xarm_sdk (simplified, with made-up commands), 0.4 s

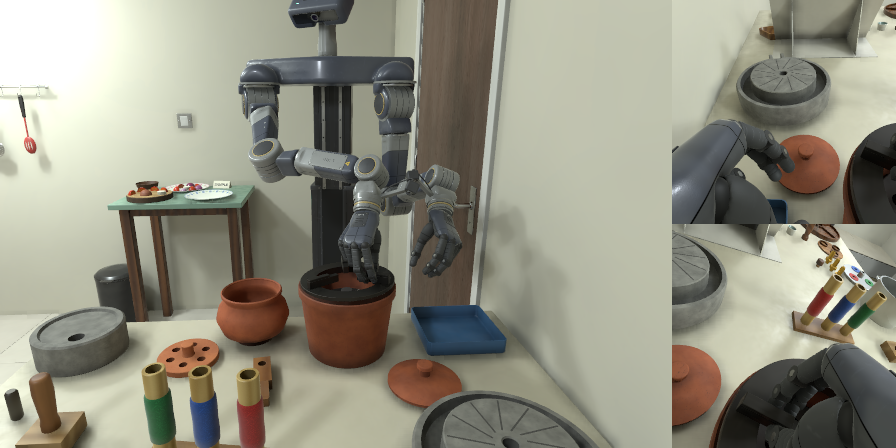R 579 164 969, 6 16 -98, 93 -37 0, 6, tips 15 35 124, 24 56 125, 6 57 126, -10 42 57, -22 42 51. L 521 276 973, 27 -47 -84, -87 -49 0, 44, tips 15 -17 125, 24 -76 125, 6 -76 125, -10 -40 66, -22 -39 59. Base. Camera 1388 182 1315, -95 -11 -28, -11 99 -1
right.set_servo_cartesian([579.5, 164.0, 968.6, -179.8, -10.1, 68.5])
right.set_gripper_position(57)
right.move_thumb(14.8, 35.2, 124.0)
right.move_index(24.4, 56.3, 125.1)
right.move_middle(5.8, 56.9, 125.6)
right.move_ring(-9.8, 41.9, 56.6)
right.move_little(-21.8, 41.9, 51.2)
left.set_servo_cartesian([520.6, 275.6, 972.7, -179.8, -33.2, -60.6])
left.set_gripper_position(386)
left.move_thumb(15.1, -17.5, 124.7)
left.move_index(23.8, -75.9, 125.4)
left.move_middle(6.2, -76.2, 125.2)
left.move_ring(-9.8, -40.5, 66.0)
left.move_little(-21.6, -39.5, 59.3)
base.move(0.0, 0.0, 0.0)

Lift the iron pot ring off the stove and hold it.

right.set_servo_cartesian([574.5, 148.4, 1021.1, -180.1, -23.2, 68.6])
right.set_gripper_position(0)
right.move_thumb(17.9, 59.0, 114.1)
right.move_index(21.3, 45.2, 120.4)
right.move_middle(5.5, 45.0, 119.5)
right.move_ring(-10.6, 42.6, 55.9)
right.move_little(-21.2, 41.1, 51.7)
left.set_servo_cartesian([520.2, 274.8, 973.2, -179.7, -33.1, -60.6])
left.set_gripper_position(387)
left.move_middle(6.2, -76.3, 125.2)
left.move_ring(-9.8, -40.5, 65.4)
left.move_little(-21.4, -39.5, 59.3)
base.move(0.0, -0.3, 0.0)
